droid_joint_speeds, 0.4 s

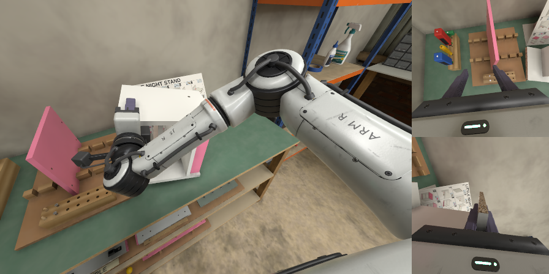R joints 99 -6 -115 97 9 -95 41, 590 95 342, 100 7 0, 1 -23 97, 15. L joints 76 84 -53 114 77 -91 43, 472 455 328, 48 14 -86, 27 -96 0, 75. Torso joints 392. Base. Head -15 43. Camera 150 -21 585, 70 -19 -69, -26 -97 0

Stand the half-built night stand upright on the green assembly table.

[-0.03, 0.29, 0.29, 0.21, -0.16, 0.12, 0.40, 1.00, 0.00, 0.00, 0.00, 0.00, 0.00, -0.01, 0.00, 0.41, -0.001, 0.000, 0.000, 0.000, 0.00, 0.00]
